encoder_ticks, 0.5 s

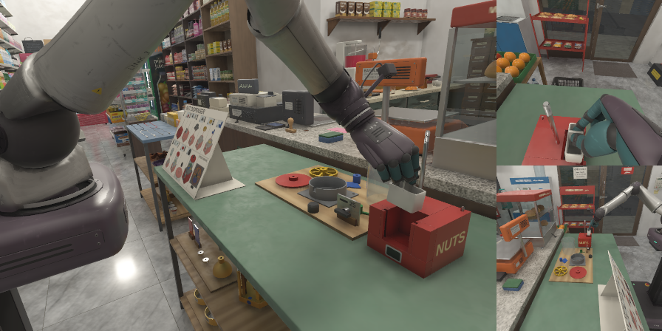R joints 47 59 58 90 81 -74 -19, 635 -207 175, 51 -7 -86, -28 -96 -9, 0, tips 14 39 124, 17 52 126, 6 45 63, -10 43 56, -22 42 51. Torso joints 719. Base. Camera 128 -511 391, 45 84 -31, 87 -50 -7
2578,2721,2713,3073,2967,1208,1830,0,14,39,124,17,52,126,6,45,63,-10,43,56,-22,42,51,719,0,0,2048

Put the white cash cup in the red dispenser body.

2574,2732,2705,3057,2958,1217,1825,0,21,61,115,21,31,116,6,45,63,-11,42,56,-22,42,51,719,0,0,2048
